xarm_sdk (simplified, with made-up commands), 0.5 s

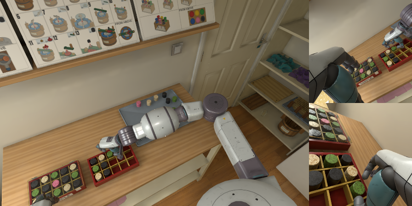R 731 215 47, 3 4 -100, 71 71 5, 29, tips 24 23 134, 25 91 135, 9 54 86. L 425 450 331, 0 -1 -100, -100 -1 0, 119, tips 21 14 152, 30 -130 154, 6 -130 154. Base. Camera 199 222 1024, 58 -32 -75, -47 -88 1
right.set_servo_cartesian([731.2, 214.9, 46.9, 177.3, -0.2, 135.0])
right.set_gripper_position(210)
right.move_thumb(24.2, 22.9, 133.7)
right.move_index(24.9, 91.2, 135.0)
right.move_middle(8.6, 54.2, 86.2)
left.set_servo_cartesian([425.4, 450.2, 331.1, -179.9, -0.8, -89.6])
left.set_gripper_position(850)
left.move_thumb(21.5, 13.7, 151.9)
left.move_index(29.9, -129.6, 153.6)
left.move_middle(5.8, -130.1, 154.5)
base.move(0.0, 0.0, 0.0)

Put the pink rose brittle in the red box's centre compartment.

right.set_servo_cartesian([783.7, 158.0, 73.4, 177.2, -0.1, 135.0])
right.set_gripper_position(202)
right.move_thumb(24.2, 24.9, 133.7)
right.move_index(24.7, 91.7, 134.8)
right.move_middle(8.6, 54.2, 92.2)
left.set_servo_cartesian([425.0, 450.4, 331.1, -179.9, -0.8, -89.6])
base.move(0.1, 0.1, 0.0)
